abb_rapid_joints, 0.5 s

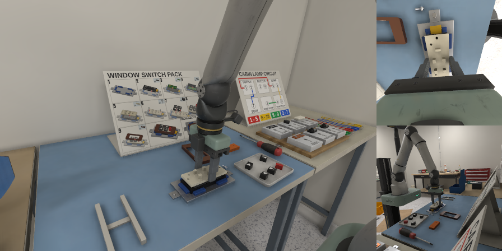R joints -5 27 -5 130 6 24 86, 424 3 43, 0 0 -100, -100 1 0, 49. Torso joints 557. Camera 91 308 346, 76 -54 -36, -56 -82 6
MoveAbsJ [-4.8,26.7,-5.0,129.5,5.8,24.0,85.5], vmax, fine, tool0;
g_MoveTo 49.2;
Set_torso [556.8];

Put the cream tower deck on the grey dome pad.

MoveAbsJ [-4.5,28.3,-4.7,129.5,6.2,22.4,85.1], vmax, fine, tool0;
g_MoveTo 41.3;
